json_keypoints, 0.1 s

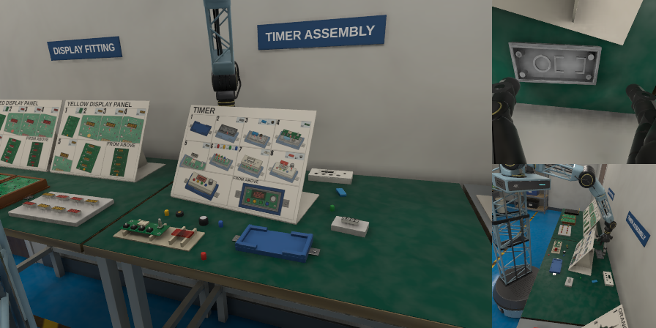R 590 578 837, -1 -1 -100, -68 73 0, 152, tips 0 -89 176, 30 125 157, 0 86 178, -30 125 157. Base. Camera 86 -453 1216, 46 82 -34, 86 -50 -5
{"arm": {"points": [592.2, 579.5, 956.9, 648.8, 515.0, 836.7, 532.0, 641.5, 837.1], "thumb": [0.0, -89.1, 175.8], "index": [30.3, 124.7, 156.8], "middle": [0.0, 86.3, 177.8], "ring": [-30.3, 124.7, 156.8]}, "base": [0.0, 0.0, 0.000]}

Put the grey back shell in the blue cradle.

{"arm": {"points": [597.9, 556.8, 947.5, 651.3, 489.2, 827.7, 534.9, 615.4, 827.6], "thumb": [0.0, -89.0, 175.9], "middle": [0.0, 86.6, 177.7]}}
